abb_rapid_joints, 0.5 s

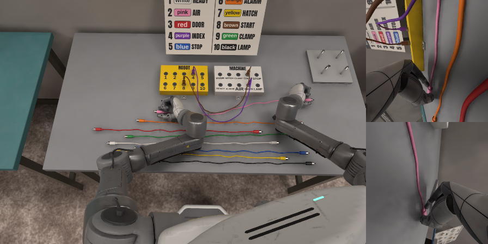R joints 31 39 -63 73 -15 -73 47, 672 -438 14, 3 -82 -58, 100 3 0, 10, tips 15 32 134, 17 69 136, 7 47 80, -11 43 71. L joints 31 22 -70 81 -20 -97 47, 600 222 14, 5 82 -57, -100 7 0, 9, tips 16 -32 135, 17 -69 136, 7 -47 80, -11 -44 71. Torso joints 892. Base. Camera 107 113 1040, 40 1 -92, 2 -100 0
T_ROB_R: MoveAbsJ [31.0,39.2,-62.5,72.6,-14.8,-73.4,46.8], vmax, fine, tool0;
T_ROB_R: g_MoveTo 9.8;
T_ROB_R: Set_thumb [15.5,32.1,134.4];
T_ROB_R: Set_index [16.7,69.2,135.7];
T_ROB_R: Set_middle [6.6,46.9,80.0];
T_ROB_R: Set_ring [-10.8,43.5,71.3];
T_ROB_L: MoveAbsJ [31.1,22.5,-70.0,80.9,-20.5,-97.1,46.6], vmax, fine, tool0;
T_ROB_L: g_MoveTo 9.4;
T_ROB_L: Set_thumb [15.5,-32.3,134.6];
T_ROB_L: Set_index [16.7,-68.7,135.7];
T_ROB_L: Set_middle [7.0,-47.1,80.1];
T_ROB_L: Set_ring [-10.9,-43.5,71.1];
Set_torso [891.9];
Set_base [0.0,0.0,0.0];

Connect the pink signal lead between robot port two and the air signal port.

T_ROB_R: MoveAbsJ [31.1,38.7,-62.7,71.3,-15.0,-72.7,47.2], vmax, fine, tool0;
T_ROB_R: g_MoveTo 8.5;
T_ROB_R: Set_thumb [15.4,33.2,134.4];
T_ROB_R: Set_index [16.4,67.1,135.7];
T_ROB_R: Set_middle [6.4,47.2,79.6];
T_ROB_R: Set_ring [-10.8,43.5,71.4];
T_ROB_L: MoveAbsJ [31.0,22.3,-70.1,80.0,-20.6,-96.4,47.1], vmax, fine, tool0;
T_ROB_L: g_MoveTo 8.2;
T_ROB_L: Set_thumb [15.5,-34.0,134.6];
T_ROB_L: Set_index [16.4,-67.2,135.7];
T_ROB_L: Set_middle [6.2,-47.0,79.7];
T_ROB_L: Set_ring [-10.9,-43.6,70.8];
